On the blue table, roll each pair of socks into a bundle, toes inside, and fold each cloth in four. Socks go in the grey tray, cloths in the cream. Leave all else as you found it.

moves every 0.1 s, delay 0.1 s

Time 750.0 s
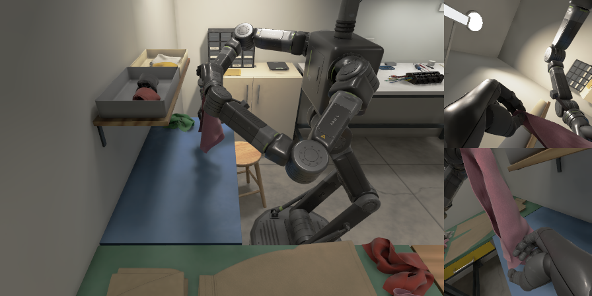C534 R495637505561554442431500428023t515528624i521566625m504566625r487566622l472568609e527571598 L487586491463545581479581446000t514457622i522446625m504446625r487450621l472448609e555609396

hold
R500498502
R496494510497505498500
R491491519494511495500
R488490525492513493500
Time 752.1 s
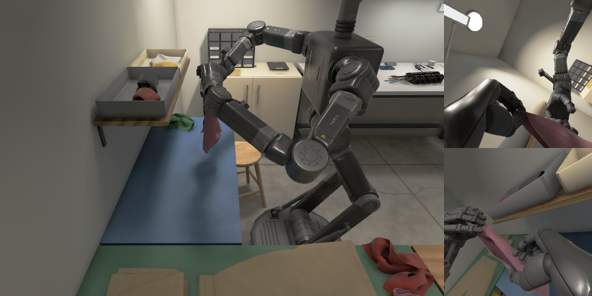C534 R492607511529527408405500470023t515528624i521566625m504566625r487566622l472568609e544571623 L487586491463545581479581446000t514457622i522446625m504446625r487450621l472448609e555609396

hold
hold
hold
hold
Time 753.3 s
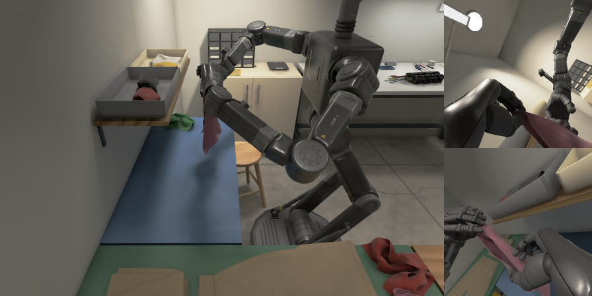C534 R492607511529527408405500470023t515528624i521566625m504566625r487566622l472568609e544571623 L487586491463545581479581446000t514457622i522446625m504446625r487450621l472448609e555609396

hold
hold
hold
hold
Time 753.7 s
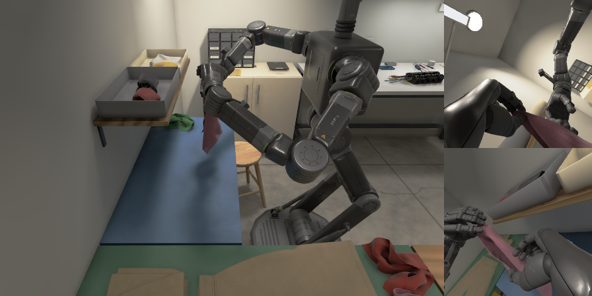C534 R492607511529527408405500470023t515528624i521566625m504566625r487566622l472568609e544571623 L487586491463545581479581446000t514457622i522446625m504446625r487450621l472448609e555609396

hold
hold
hold
hold
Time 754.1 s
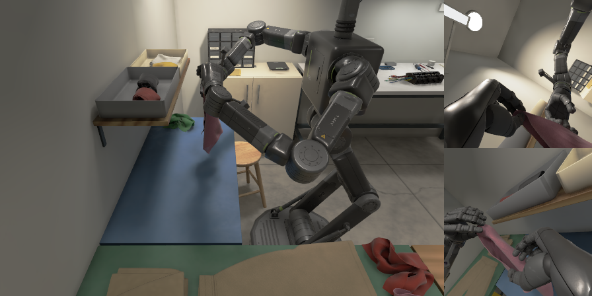C534 R492607511529527408405500470023t515528624i521566625m504566625r487566622l472568609e544571623 L487586491463545581479581446000t514457622i522446625m504446625r487450621l472448609e555609396

hold
hold
hold
R504498494502505501500
R507496489503509501500
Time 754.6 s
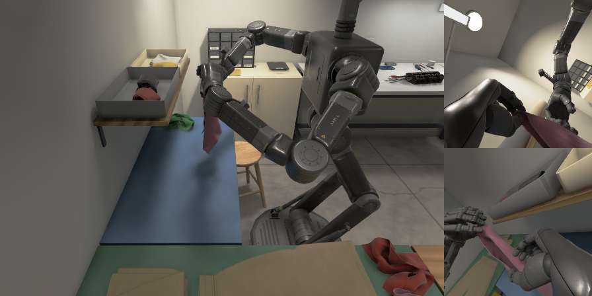C534 R492607511529527408405500470023t515528624i521566625m504566625r487566622l472568609e544571623 L487586491463545581479581446000t514457622i522446625m504446625r487450621l472448609e555609396

R510495487504510501500i500499500m500499500
R510495486505511501500i501500500
R509495486505511501500t501505499i500498499
R508496487504511501500t500501500i500499500m500499500r500499500l500499500
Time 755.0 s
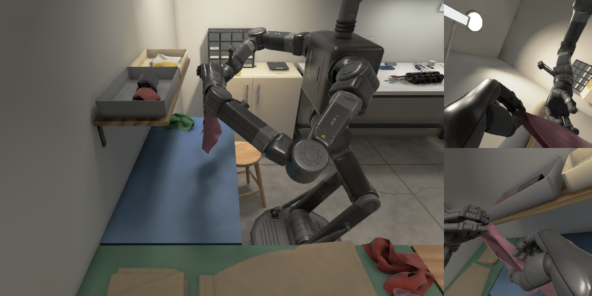C534 R495606506515533407401500484022t515528624i521565625m504565625r487566622l472568609e546580624 L487586491463545581479581446000t514457622i522446625m504446625r487450621l472448609e555609396

R505497487502509501500t500504500i499498500
R503498487500506500500t500499501i500500501
R503499486500504500500t500502500i500499500m500499500
R503499486500504500500t500499500
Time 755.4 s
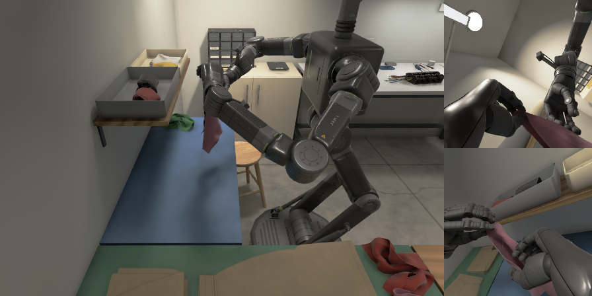C534 R496605500503536407400500497018t515531624i521564625m504564625r487565622l472567609e543589620 L487586491463545581479581446000t514457622i522446625m504446625r487450621l472448609e555609396

R503499486500505500500
R503499488500504500500
R503499493
R502499498500501500500
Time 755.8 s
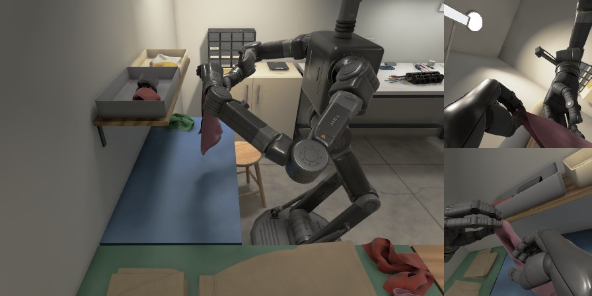C534 R497605495497536407400500503018t515530624i521563625m504564625r487565622l472567609e540594614 L487586491463545581479581446000t514457622i522446625m504446625r487450621l472448609e555609396

hold
hold
hold
hold
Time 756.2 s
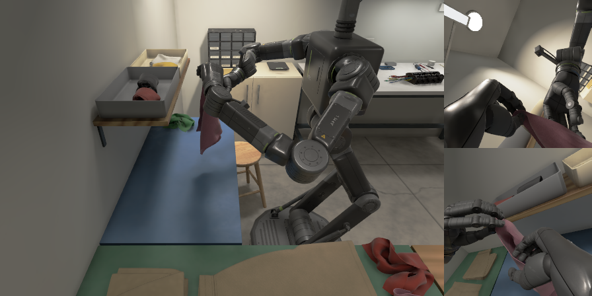C534 R497605494496536407400500504018t515530624i521563625m504564625r487565622l472567609e539594614 L487586491463545581479581446000t514457622i522446625m504446625r487450621l472448609e555609396

hold
hold
hold
hold
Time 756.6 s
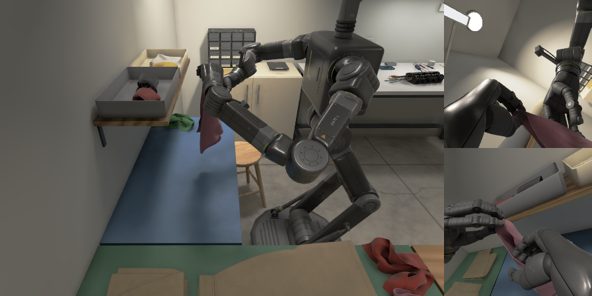C534 R497605494496536407400500504018t515530624i521563625m504564625r487565622l472567609e539594614 L487586491463545581479581446000t514457622i522446625m504446625r487450621l472448609e555609396

hold
hold
hold
hold
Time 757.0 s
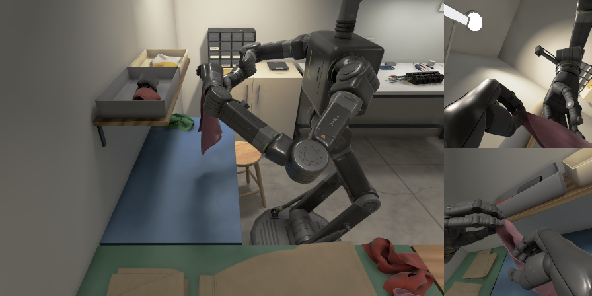C534 R497605494496536407400500504018t515530624i521563625m504564625r487565622l472567609e539594614 L487586491463545581479581446000t514457622i522446625m504446625r487450621l472448609e555609396

hold
hold
R501499500
hold
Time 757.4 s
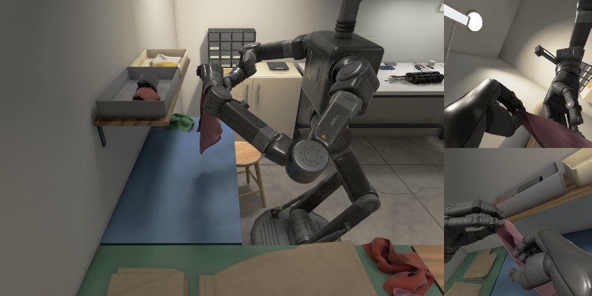C534 R497605494496536407400500504018t515530624i521563625m504564625r487565622l472567609e539594614 L487586491463545581479581446000t514457622i522446625m504446625r487450621l472448609e555609396

hold
hold
hold
hold
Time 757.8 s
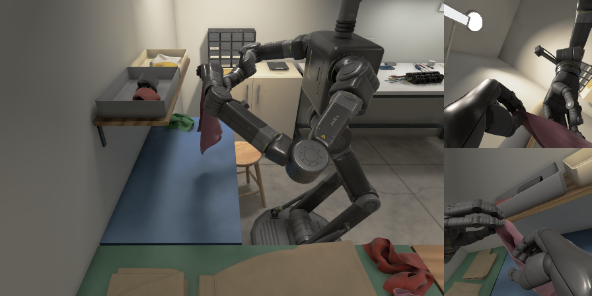C534 R497605494496536407400500504018t515530624i521563625m504564625r487565622l472567609e539594614 L487586491463545581479581446000t514457622i522446625m504446625r487450621l472448609e555609396

hold
hold
hold
R501509501498500500500r500499500l500499500e503508501
